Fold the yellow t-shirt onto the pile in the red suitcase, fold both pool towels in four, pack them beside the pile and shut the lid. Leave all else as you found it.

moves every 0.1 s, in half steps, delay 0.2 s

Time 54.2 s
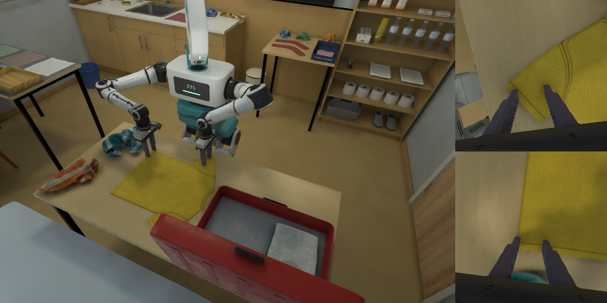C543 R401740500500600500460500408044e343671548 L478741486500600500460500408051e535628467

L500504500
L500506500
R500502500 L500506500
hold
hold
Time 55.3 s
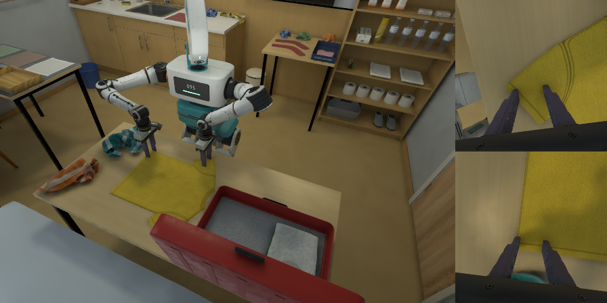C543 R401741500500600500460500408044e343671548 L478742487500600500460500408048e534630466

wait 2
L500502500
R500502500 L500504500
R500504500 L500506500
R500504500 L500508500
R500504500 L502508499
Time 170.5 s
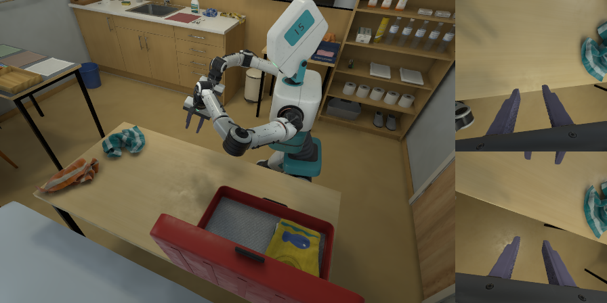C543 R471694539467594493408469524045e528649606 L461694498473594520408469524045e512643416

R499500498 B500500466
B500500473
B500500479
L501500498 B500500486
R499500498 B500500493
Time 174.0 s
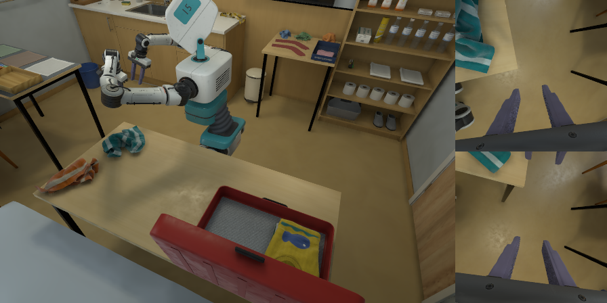C543 R360694613466594498412469537045e429649670 L344694574477594524413469538045e380643486

R499500498 B501500539
L499500498 B500500547
B500500554
R499500498 L501500498 B500500561
B500500567
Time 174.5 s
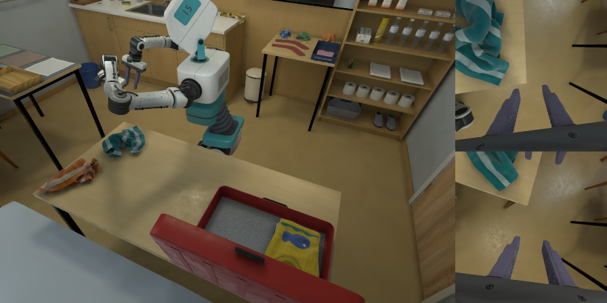C543 R356694594467594493408469524045e418649663 L345694553473594520408469525045e392643474

B500500571
B500500575
L500500500 B500500578
B500500580
B500500580
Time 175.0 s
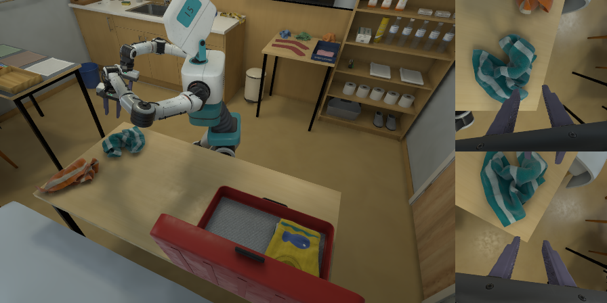C543 R355694560470594485405469499045e397649643 L356694517469594512405469500045e421643454

B500500579
B500500577
B500500574
B500500570
B500500565
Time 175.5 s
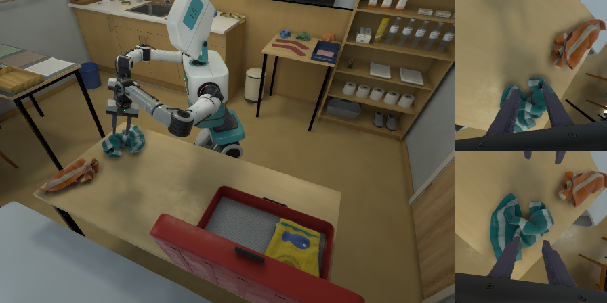C543 R365694522476594477409469470045e380649614 L379694482467594503409469471045e460644441

B500500559
B500500552
B500500544
L498500501 B500500535
R499500502 B500500526
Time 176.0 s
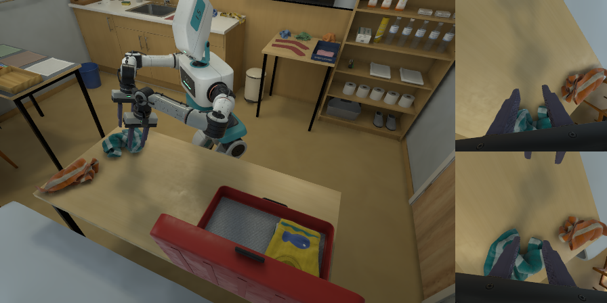C543 R380694497482594472419469451045e374649588 L402694461467594495418469451045e492644439

B500500517
R499500502 L499500502 B500500508
hold
L498500501
hold
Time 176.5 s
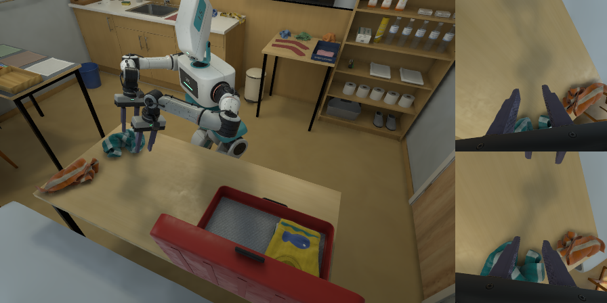C543 R386694490484594470422469445045e372649579 L410694455468594493422469446045e504643441

hold
hold
R495502512502500499500 L496502507499504498500
R491504526504500499500 L490506515499508496500
R488506532503500497500 L487508520498510494500
R489508534503500497500 L486508523496512495500
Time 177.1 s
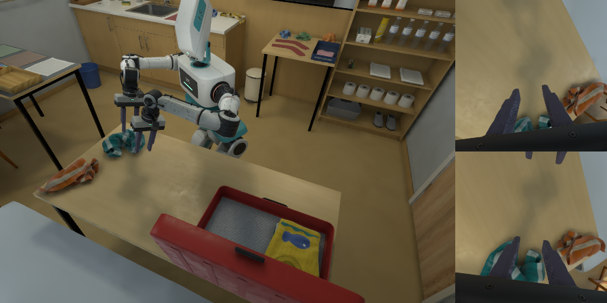C543 R385694491484594471422470445045e372649580 L410694456468594493421469447045e502643441

R488508537506500498500 L484508525496514495500
R485510542506500498500 L484510525498514494500
R483512549507500496500 L481512528498516492500
R482514553507500496500 L478514533496518493500
R480516555507500496500 L475516538495522491500
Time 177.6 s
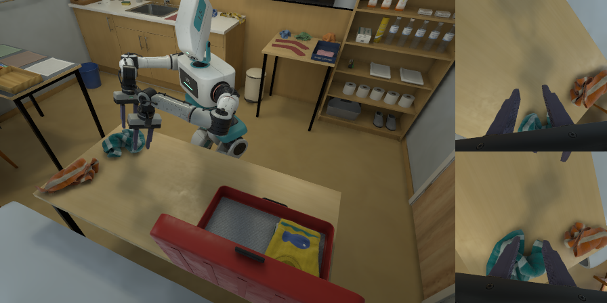C543 R382696501486596475422473444045e368651587 L406696462472596494414473457045e495642442

R480518560509500495500 L474518541497524488500
R477522565511500495500 L472522541497526488500e443490520
R477524567511502495500e488506551 L471524544495528489500
R477526567511502495500 L471524544495528489500
R477528565513500494500 L471528544494530487500
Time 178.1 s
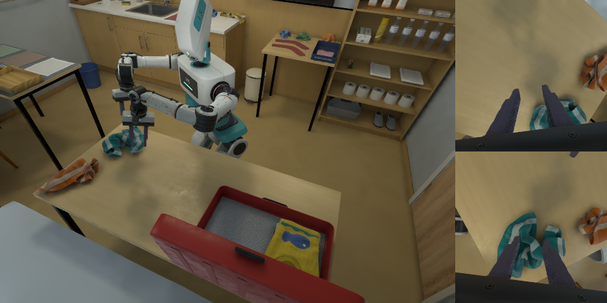C543 R377700515489598481421480442045e364654599 L400700472480598496405480475045e480641446

R478532562513500494500 L468530542494530487500
R479532558511500495500 L468530542495530489500
R480532554509498495500 L470530542498528492500
R483534549505498496500 L470532540502526493500
R483536542503498497500 L471532537503526495500
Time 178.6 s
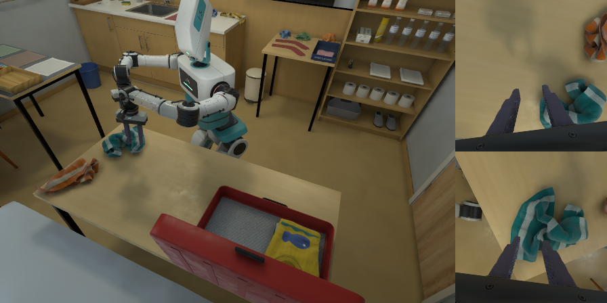C543 R371708533494599491420490441045e361658612 L391708483491599494400491503045e463642454

R484534540504498499500 L472532535503524497500
R487534535506498498500 L475530530501522498500
R488532530 L477528527501520498500e470512525
R489532526503500497500 L480526524501518498500e477510521
R491528521 L483524521501518498500e480514518
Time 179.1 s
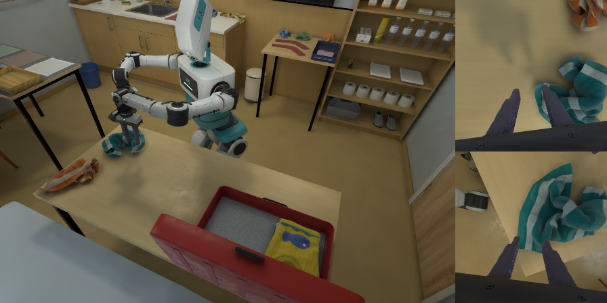C543 R366717545497600496421495439045e361663622 L384717494496600497404497527045e452648461

R493526519502498499500 L486522516501516498500e480514518
R494522516502498499500 L488520516501512498500
R495520512 L487516514501510498500
R496518509502500499500 L489516512502510499500
R496516509 L493514510502510499500
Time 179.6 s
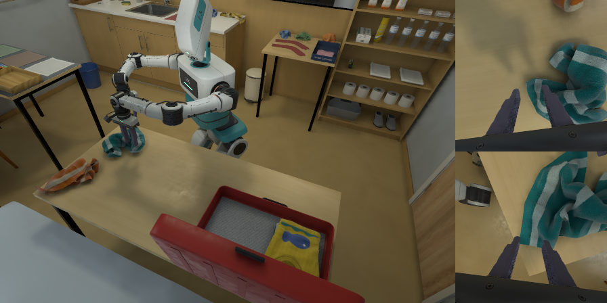C543 R363726552499600499422498438045e362666628 L378724500499600499410499544045e446651467

R496514507502500499500 L494512508500508500500
L495506505500504500500
hold
R500500500
hold
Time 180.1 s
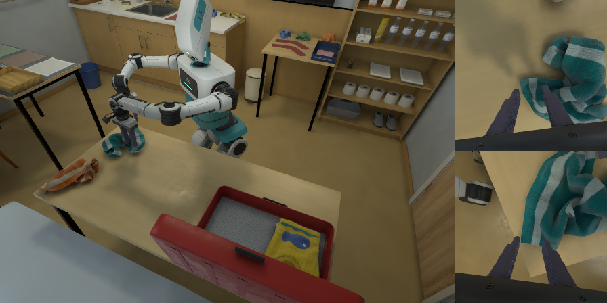C543 R362730554500600500422500438045e362668629 L376727503500600500414500551045e444654469

R500502500 L499502498
R502506499 L501506498
R502510501 L504510499500498500500
R503514503498500501500 L504516499
R503516503497500503497 L506522498501498502500
R503522503 L510528497501496504500
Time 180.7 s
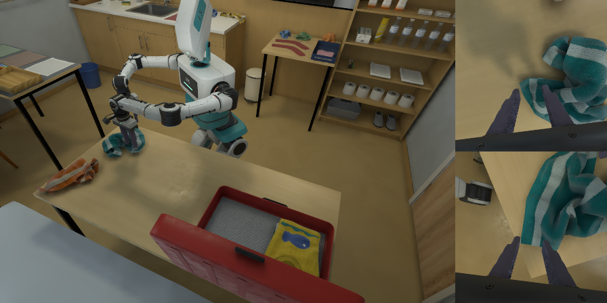C543 R363731554500600500422500438045e362668629 L377728503500600500414500550045e444654469

R505526505499498502500 L512530497501496504500
R505528505497500503500 L512532497502496501500
R505526505497500503500e503504510 L510532499502496501500
R505524505497500503500 L508528498501496502500
R505520505 L508524498501496502500e508506492
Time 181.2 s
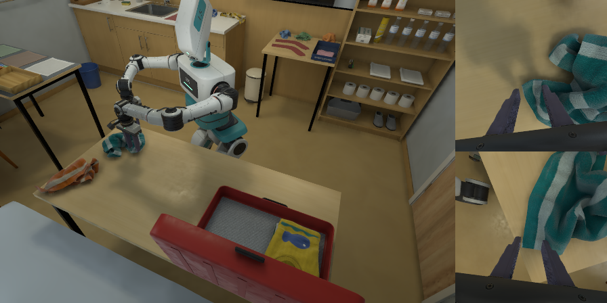C543 R364737555497600497422496438042e363671632 L379736502498600501412497547045e446658466

R505516503499500502500 L508518498501496502500e508502492
R502510501 L504512499501498502500e505504495
Le503504497
R500502500 L500502500
hold
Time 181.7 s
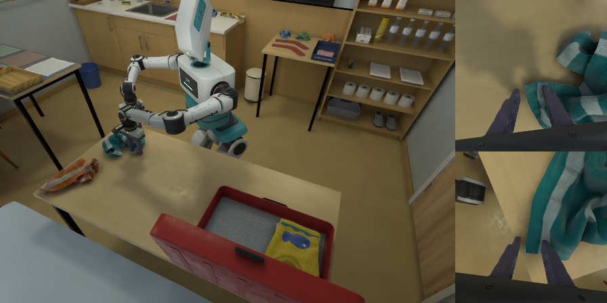C543 R365742556495600496422493438042e364672634 L381742501496600502411495545045e448660463

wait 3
L500502500
R500504500 L500504500
L500506500
R500504500 L500506500
R500504500 L500506500
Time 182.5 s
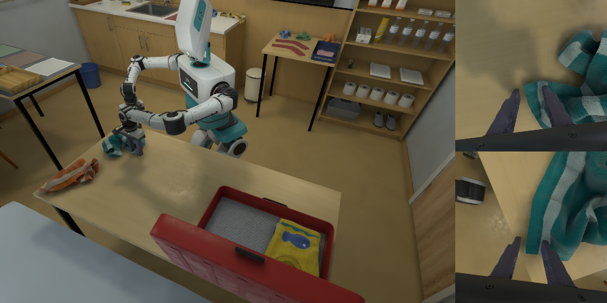C543 R365743556495600496422493438042e364673634 L381743501496600502411495545045e448661463

L500508500
R498504499500500500492 L498508501500500500492
R495504497 L495506504
R493504496500500500485 L491506505500500500485
R490504494 L491506505
R495504495500500500493 L493506504500500500482
